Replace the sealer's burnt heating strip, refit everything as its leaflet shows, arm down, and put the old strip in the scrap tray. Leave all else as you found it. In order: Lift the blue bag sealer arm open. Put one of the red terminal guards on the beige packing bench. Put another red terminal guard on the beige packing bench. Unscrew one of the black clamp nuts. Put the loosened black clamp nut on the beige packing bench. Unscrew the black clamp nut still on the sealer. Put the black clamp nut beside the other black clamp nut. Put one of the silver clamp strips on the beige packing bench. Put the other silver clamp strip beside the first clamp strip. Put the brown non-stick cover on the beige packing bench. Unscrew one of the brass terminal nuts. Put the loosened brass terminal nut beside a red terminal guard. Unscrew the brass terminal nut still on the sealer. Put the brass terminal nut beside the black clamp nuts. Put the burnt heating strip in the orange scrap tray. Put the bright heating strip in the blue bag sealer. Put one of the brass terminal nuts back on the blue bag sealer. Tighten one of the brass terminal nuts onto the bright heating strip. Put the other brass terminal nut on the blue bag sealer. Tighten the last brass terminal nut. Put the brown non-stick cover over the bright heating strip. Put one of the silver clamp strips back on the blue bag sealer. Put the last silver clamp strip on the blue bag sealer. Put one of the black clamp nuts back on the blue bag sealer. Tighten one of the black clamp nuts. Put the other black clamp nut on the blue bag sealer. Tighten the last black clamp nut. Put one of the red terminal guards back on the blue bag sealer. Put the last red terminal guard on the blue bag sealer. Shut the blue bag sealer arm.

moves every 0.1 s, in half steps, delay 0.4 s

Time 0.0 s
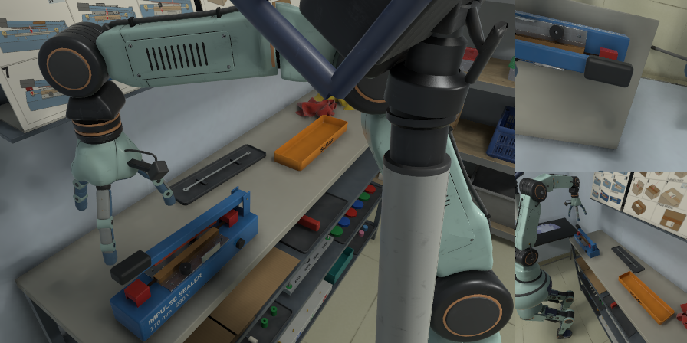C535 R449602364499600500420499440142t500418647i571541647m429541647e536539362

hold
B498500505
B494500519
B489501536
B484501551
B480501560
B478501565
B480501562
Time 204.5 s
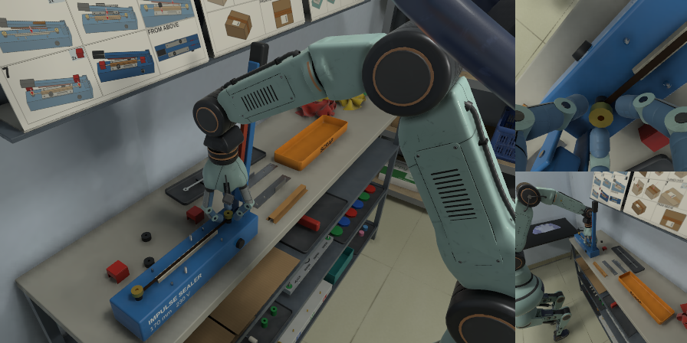C535 R486641413502600505407500537027t500479646i518512647m481510646e550542366

Rt500504500
Rt500504500i496497500m504498500
Rt500504500i496498500m504498500
Rt500502500i496498500m504498500
R500500502498500500500t500503498i496497497m504497497
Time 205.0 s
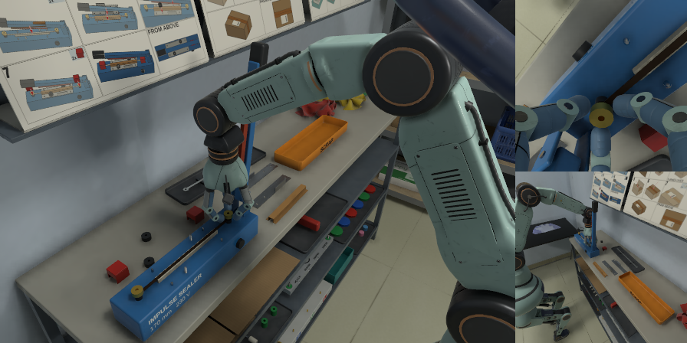C535 R486641413502600505407500537022t500482646i517510646m483510646e550542367

Rt500508495i489494493m511494493
Rt500514493i483490489m517490489
R500498500t500515492i481489488m519489488
R500494500m518490489
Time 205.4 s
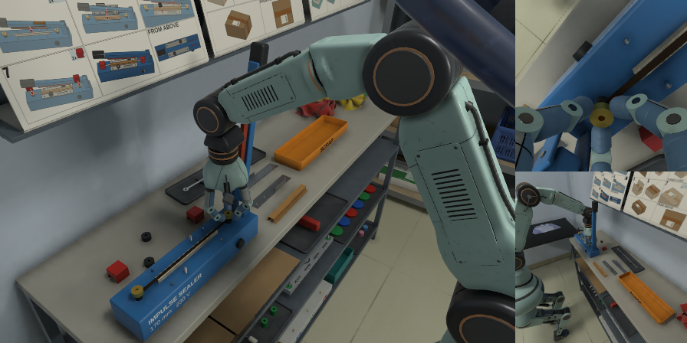C535 R486641413502600505407500537017t500484647i514508647m485509647e550542367

Rt500513494i484491490m516492491
R500494500500498500500t500514493i482490489m518491489
R500494500500468500500
R500496500498430500500t500513494i484490490m517492491
R500494502498424500500
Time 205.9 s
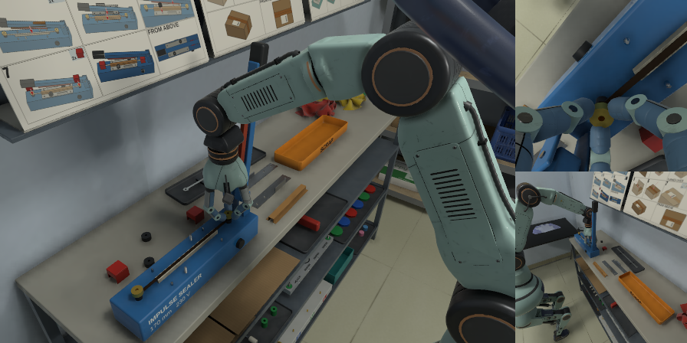C535 R486641413503600504407501537014t500485646i513508646m486507645e550542367

R500488504496436502500t500514493i482489489m518491490
R500480502496462502500
R502472502496484500500
R502480502t500513493i483490490m516492491
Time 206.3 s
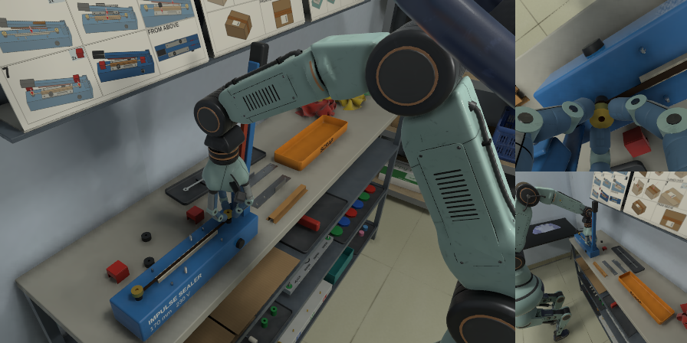C535 R486640413501600506400501505014t500485646i513508646m486507645e550541366

R502492500t500509495i488492493m512495494
hold
Ri487492493
R498500502t500509496i488493494m511495495
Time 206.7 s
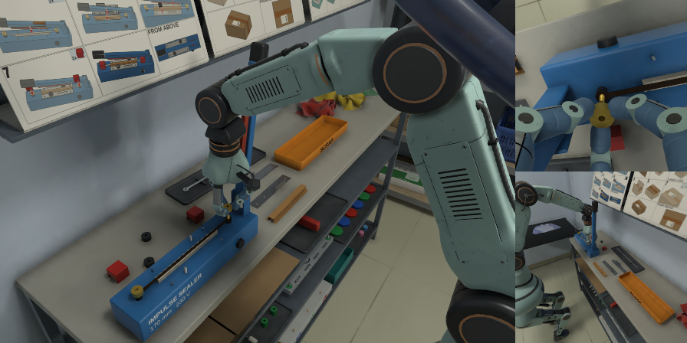C535 R486635414500600506402501481014t500485646i513508646m487507645e552540365

R479498504500506500500t500507497i489494495m509496496
R453496505500512500500i490495495m508496496
R425494508498520500500t500506497m507496496
R404494512498526500500t500506498i491496495m506496497
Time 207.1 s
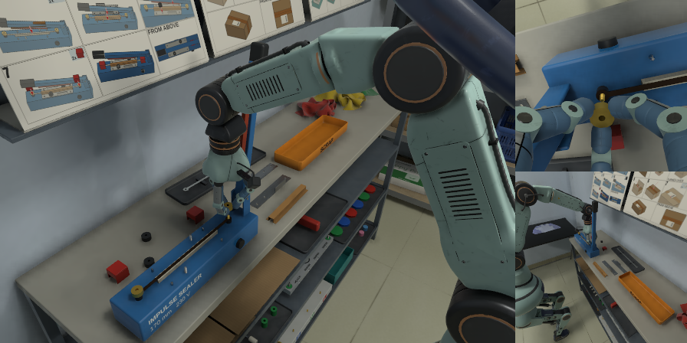C535 R486635413500600505402501481015t500485646i514507646m487508645e552540365

R398512513498526500500t500506497i490495494m507496496
R402536512500524500500t500507497i490494494m509496496
R429566508500518502500t500508496i489494494m510495495
R459590506500510502500
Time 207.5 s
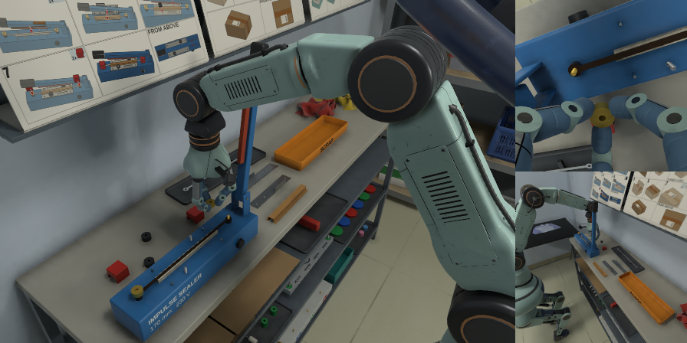C535 R474634415501600504400501493015t500485646i514508646m487508646e546544368

R484588502
R496574500
R500554500
R502538500
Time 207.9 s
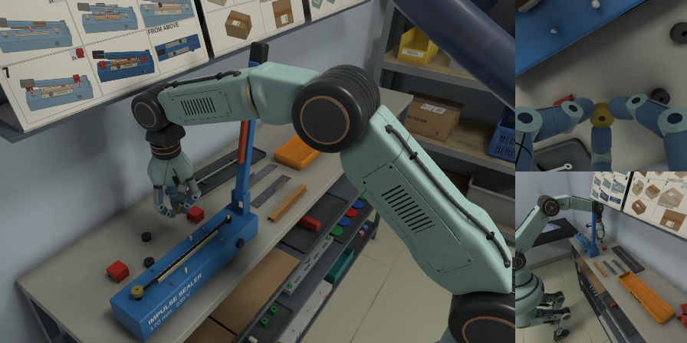C535 R456644417502600503400502508015t500485646i514508646m486508646e530560374

R502520500t500505498i492495496m508497497
R500508500t500504498i493496497m506498497
R500502500i494496497
R500502500500502500500t500505498i493496497m507497497
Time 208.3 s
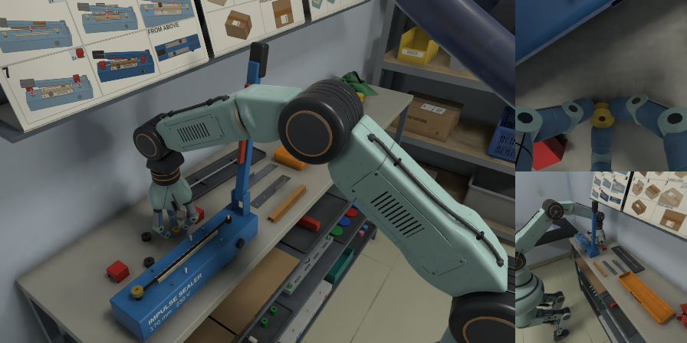C535 R455658418502600503400502509015t500485646i514508646m486508646e525566376

Rt500507497i491495496m508496496
Rm509496496
Rt500506497i492496496m508496496
Rt500502499i496498499m503498499
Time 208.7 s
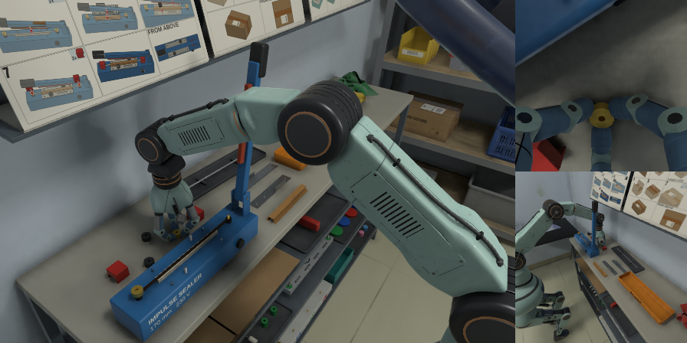C535 R455660418501600503400501509016t500484646i514508646m486508646e525566376

Rt500499500i501500500m499500500
Rt500497500i503501500m497502500
Rt500495500i505503500m496503500
Rt500491500i508505500m493505500
Rt500490501i509506502m494504501
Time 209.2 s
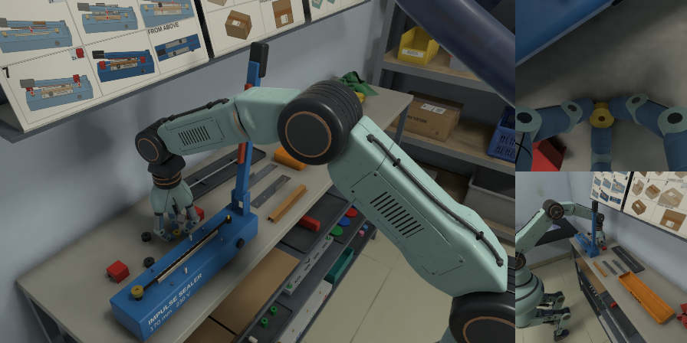C535 R455660418501600503401501510016t500484646i514508646m486508646e525566377

Rt500491501i509506502
Rt500494501i508505502
Rt500498500i507505502
Rt500501500i502502501m500499500
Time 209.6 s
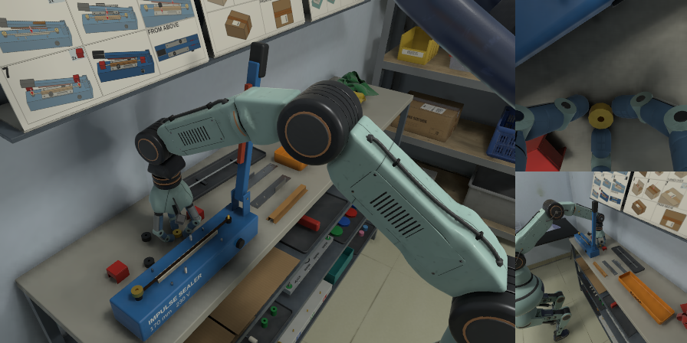C535 R455660418501600503401501510027t500478646i518510645m481511646e525566377

Rt500506498i496498499m505497498
Rt500509497i491495497m509494496
R500502500t500510497i488493496m511494495
R500486500t500498502i503502502m496503502
R500462500m492505503
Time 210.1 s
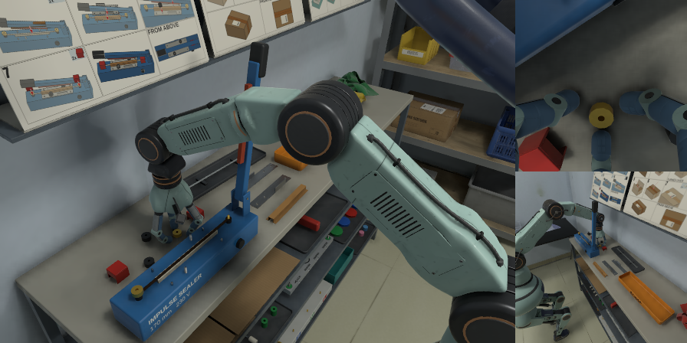C535 R455660418501600503401501510038t500471647i523513646m478513646e525566377

R499438492500510500500
R498424482500526500500
R496424465500552502500
R493436449500578502500
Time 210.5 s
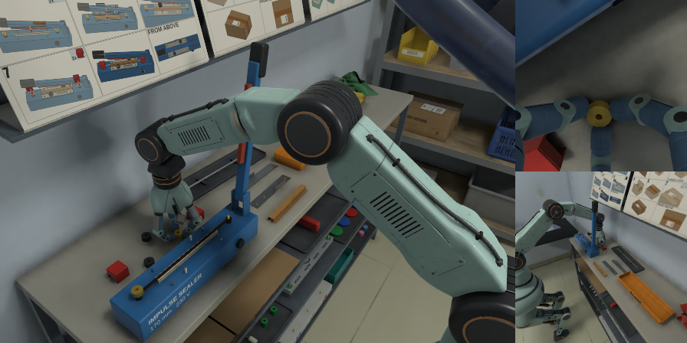C535 R455659418502600503401501510019t500480644i515508643m486508643e525566376

R493454437500594502500
R493474435502598502500
R493484433502600502500
R493488433500600502500
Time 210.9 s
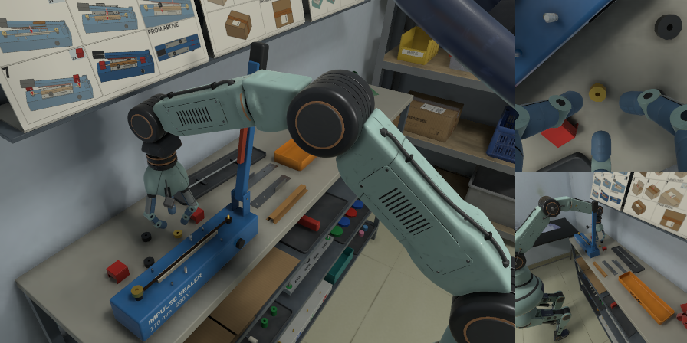C535 R454644414501600503405500530036t500474647i523513647m478513646e528560373

R495488435500600502500
R495488435500600502500
R493488435500600502500
R493490435500600502500
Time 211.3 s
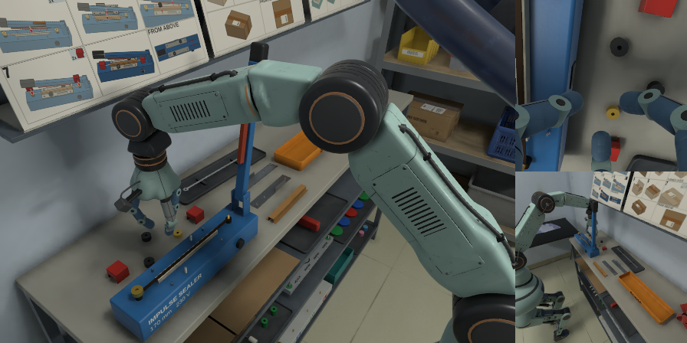C535 R453637399501600503449498586036t500474647i523513647m478513646e531555366

R493490435500600502500
R493488435500600502500
R495492433498600502500
R495498435498598502500
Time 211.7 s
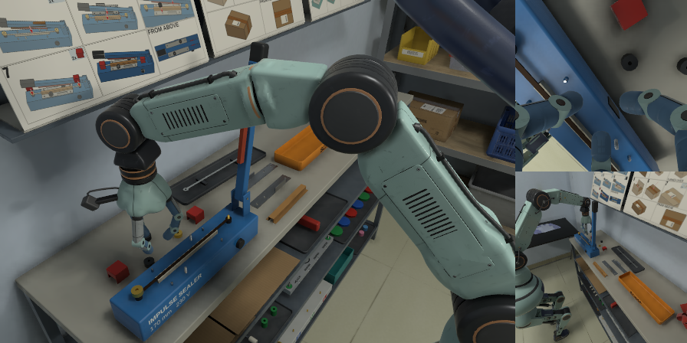C535 R451634385501600502523498597036t500474647i523513647m478513646e532552361

R494510447500582502500
R496520461500558502500
R498518480500532500500
hold
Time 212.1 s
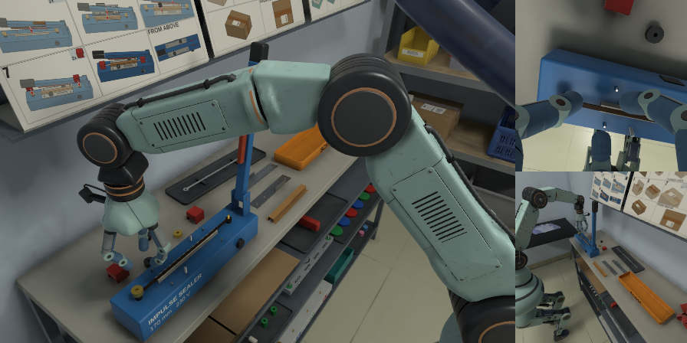C535 R450632370500600501583500556036t500474647i523513647m478513646e533549355

R500502500
hold
Rt500503499i497498500m502499500
R500506500t500507498i493496498m506497498
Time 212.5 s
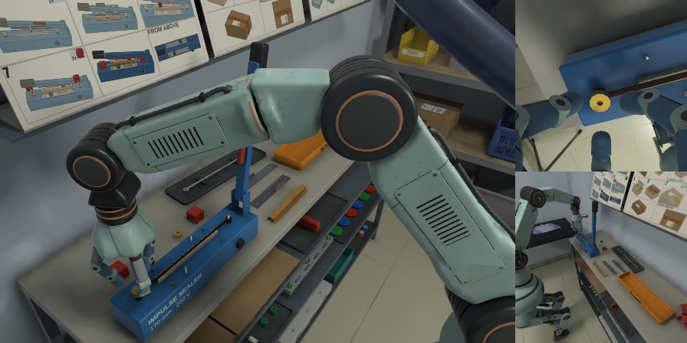C535 R449635362499600501599501513036t500474647i523513647m478513646e532549352

R500516500t500503500i498499500m501499501
R500520500t500507498i492495497m508495497
R500520500t500498501i502501501m499500501
R500518500
R500516500
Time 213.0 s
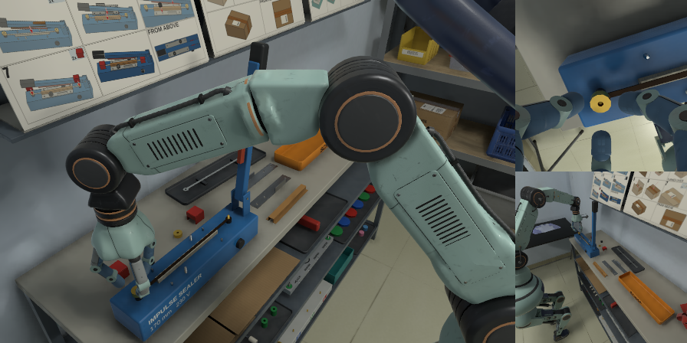C535 R449636361499600501599500513032t500476646i520512646m479512646e532549352

hold
R500502500
hold
hold
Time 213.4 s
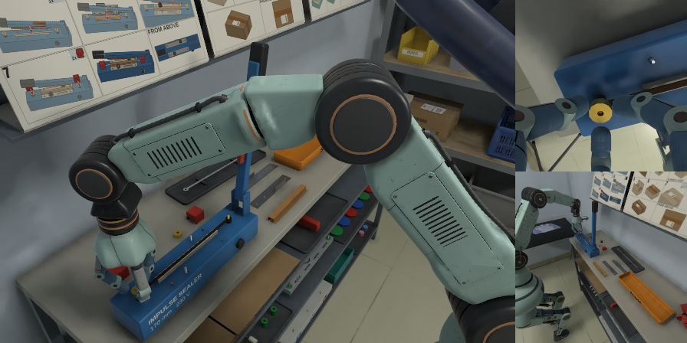C535 R449640361500600501599500513026t500478646i518511646m482510646e531550353

Rt500505500i492495500m508496500
Ri491495500m508495500
Rt500506500i495497500m504498500
Rt500506500i496498500m502499500
Rt500503500i498499499
Rt500505497i491495495m509495495
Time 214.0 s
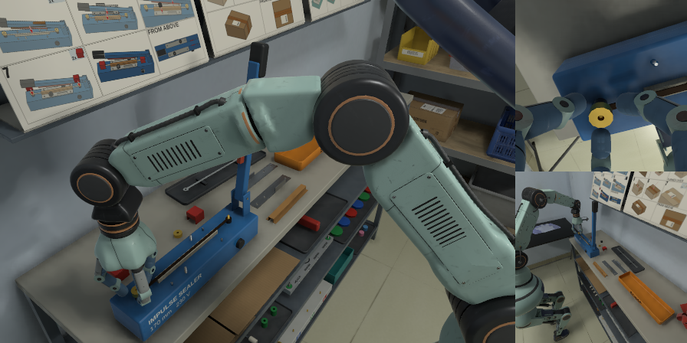C535 R449641361499600501599500513028t500478647i519511647m481511647e531551353

Rt500511494i483490490m518490490
Rt500513493i482489489m519489489
R500500500498482500500t500511495i484491491m516491491
R500498500498438500500m517491491
R500498500500400500500t500511494i483492490
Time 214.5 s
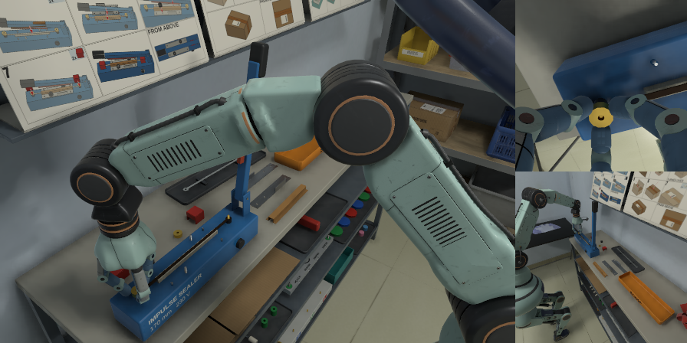C535 R449641361499600501599500513017t500483647i514508647m485509647e531550353

R500498500500386500500t500513493i482491489m519490489
R500498500500382500500t500515492i480490487m521489487
R500500500500382500500i478489487m522488486
R500498500500384500500t500515492
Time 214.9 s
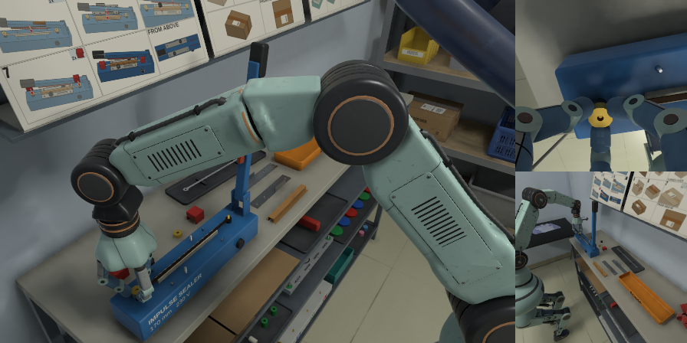C535 R449641361500600500594500533015t500484646i513507646m486507646e531551353

R500498500498384500500
R502498500498386500500
R502498500500384500500
R502500500500384500500
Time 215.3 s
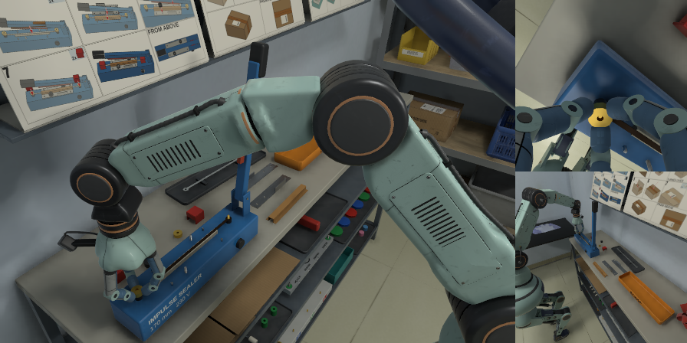C535 R449641361499600501535500594014t500484646i512506646m486507646e531551353

R502500502500384500500
R502498502500382500500
R502498502500382500500
R500500502500384500500
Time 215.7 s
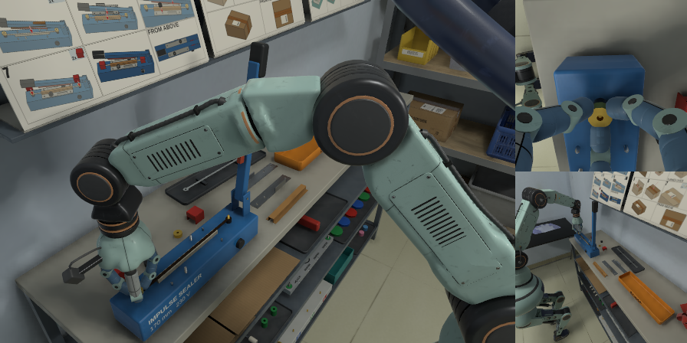C535 R449641361499600500451499587014t500484646i512506647m486507646e531551353

R500500502500384500500i478491486
R500498502500384500500
R500500502500384498500
R500500502500384500500
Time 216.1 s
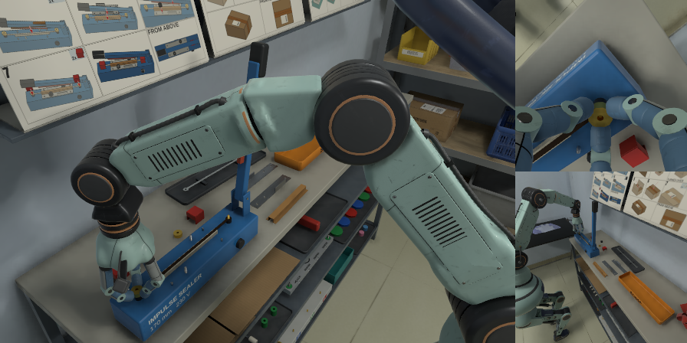C535 R449641361499600500402499517014t500484646i513506647m487507646e531550353

R498498502500384500500
R498498502500384500500
R498500502500384500500
R498500502500384502500
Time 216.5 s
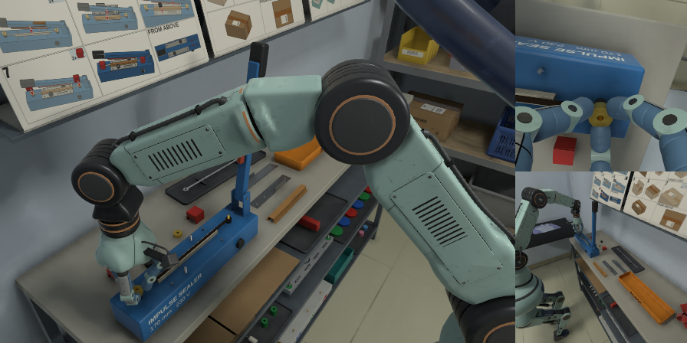C535 R449641361499600500424500435014t500484646i512507647m487507646e531551353

R498498502500384502500
R498498500502402500500
R498500500502446500500
hold
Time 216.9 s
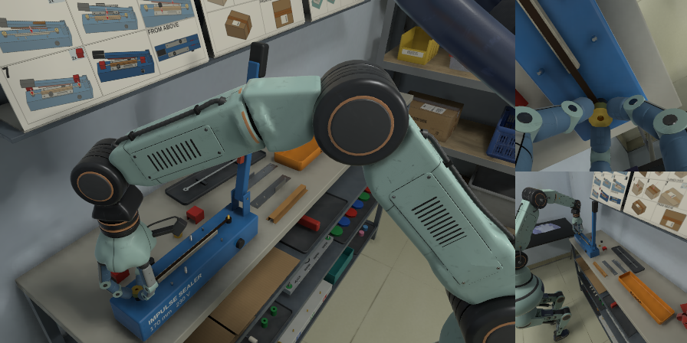C535 R449641361500600500501500400014t500485646i512507647m486507646e531551353

hold
Rt500513493i481491488m520490488
Rt500505498i492496496m509496496
Rt500499500i501500500m499500500
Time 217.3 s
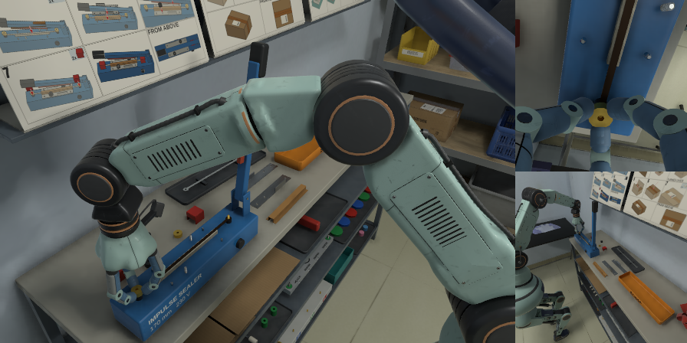C535 R449641361500600501563501422014t500485646i512507647m486507646e531551353

Rt500497500i502501500m498501500
Rt500496500i503502500m496502500
hold
Rt500499500
Ri502502500
R500500500500504500500i502501500
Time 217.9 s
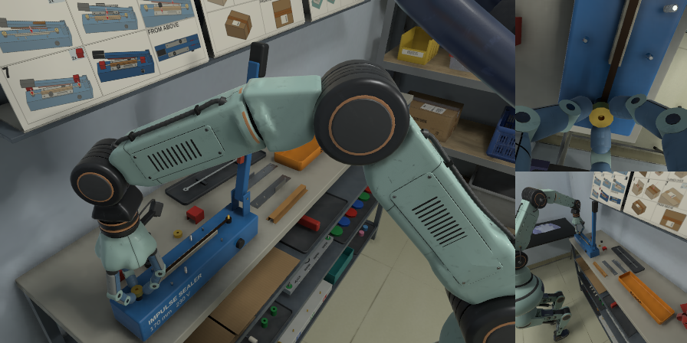C535 R449641361499600501563501422019t500482646i515508647m485508647e531550353

R500496500500540500500t500499501
R500494500500584500500
R500494500500610500500
R500498500500616500500m500501500
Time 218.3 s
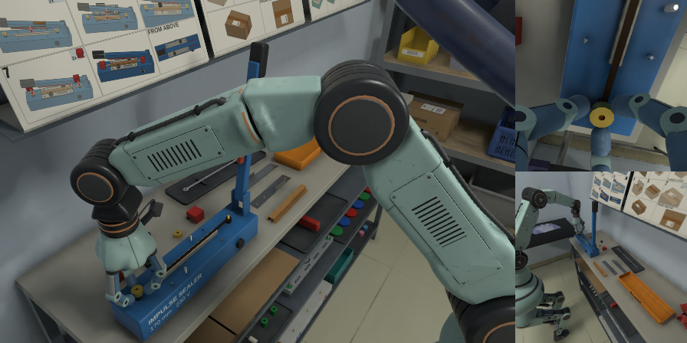C535 R449641361499600501563501422024t500480646i517510647m482510647e531551353

R500500500500616500500
R500500500500616500500
R500500500500616500500
R500500500500616500500
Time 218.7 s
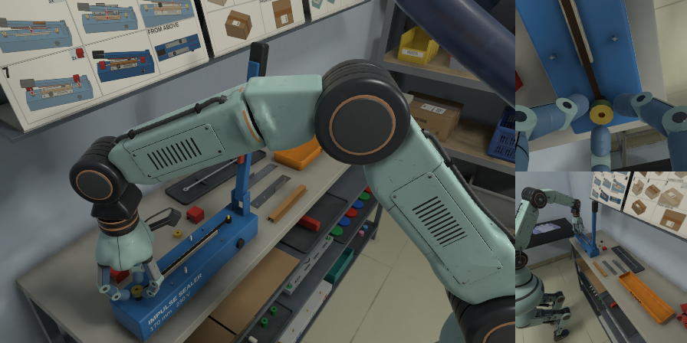C535 R449640361500600500504500400025t500479647i518510647m482510647e531550353

R500500500500616500500
R500500500500616500500
R500500500500618500500
R500500500500616500500
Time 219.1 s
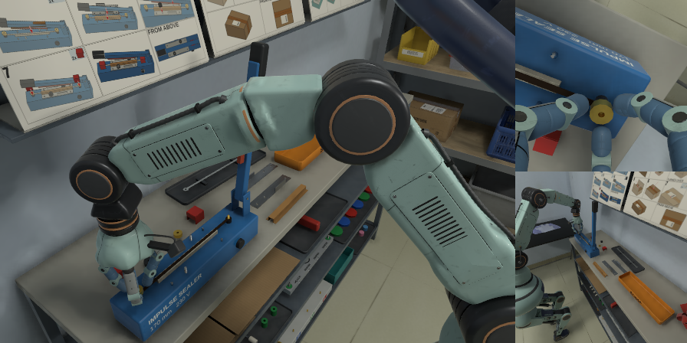C535 R449640361500600500426500433026t500479647i518510647m482511647e531550353

R500500500500616500500
R500500500500618500500
R500500500500616500500
R500500500500616500500
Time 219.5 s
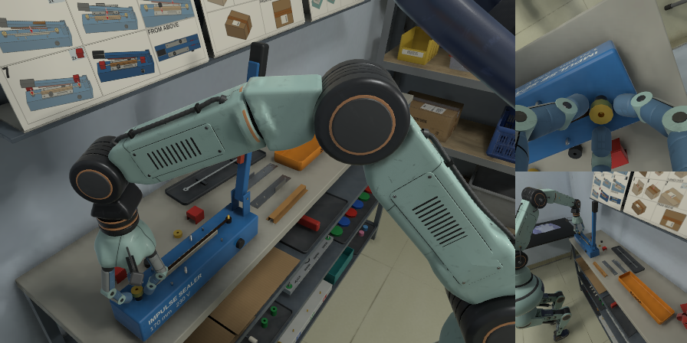C535 R449640361500600500401500514026t500479647i518510647m482511647e531550353

R500500500500616500500
R500500500502616500500
R500500500502616500500
R500500500500616502500
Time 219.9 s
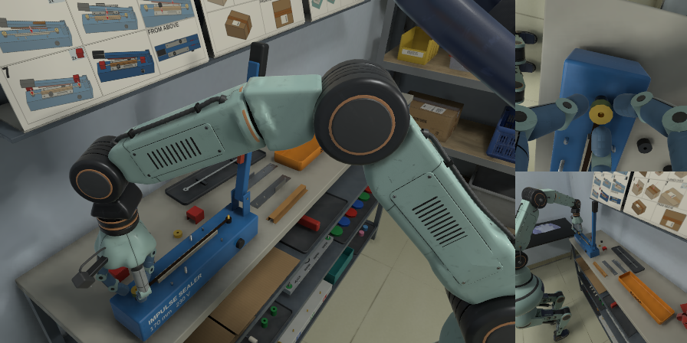C535 R449640361500600500448500585026t500479647i518510647m482511647e531550353

R500500500500616502500
R500500500500616500500
R500504500500616498500
R500506500500614500500
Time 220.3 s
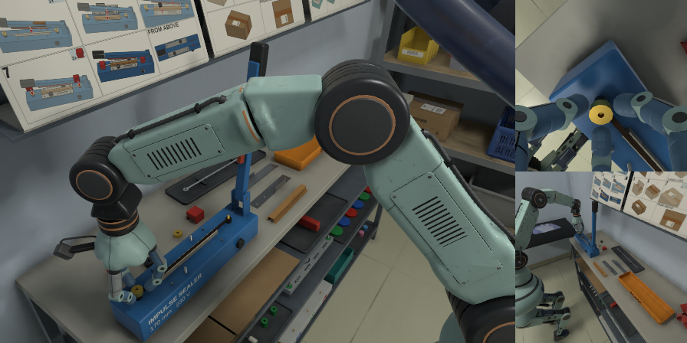C535 R449640361499600500533500595026t500479647i518510647m482511647e531550353

R500504500500576500500
R500502500500530500500
hold
R500500500
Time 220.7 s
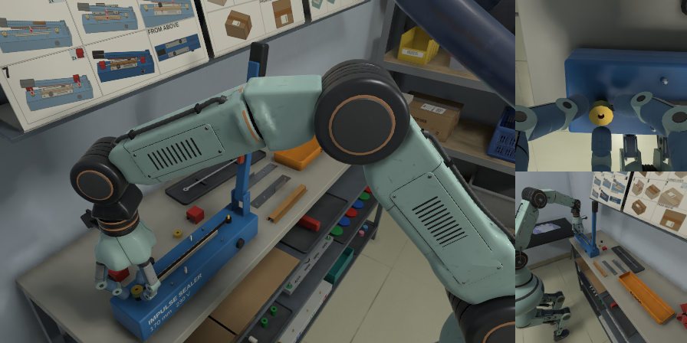C535 R449641361499600500593500536026t500479647i518510647m482511647e531550353

R500500500500500500500t500505500i496498500m503498500
Rt500506500i495497500m505497500
R500500500t500506500
Rt500504500i496497500m505497500
Rt500505497i493496496m507496496
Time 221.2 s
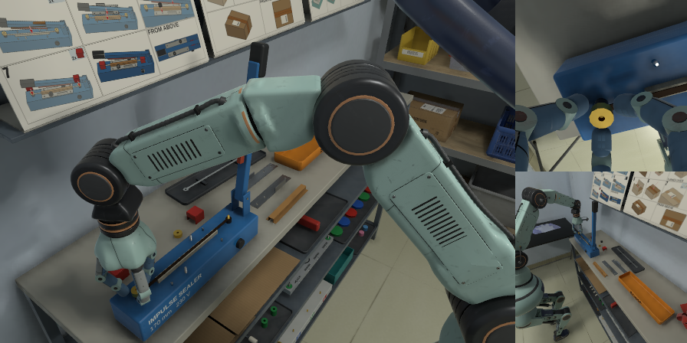C535 R449641361499600500599501513026t500479647i518510647m482511647e531550353

Rt500511494i487492492m513492492
R500500500500496500500t500513493i484491490m515491490
R500498500500460500500t500511494i486492492m514492492
R500498500500416500500t500511494i486492491
R500498500500392500500t500512494i485491491m516492491
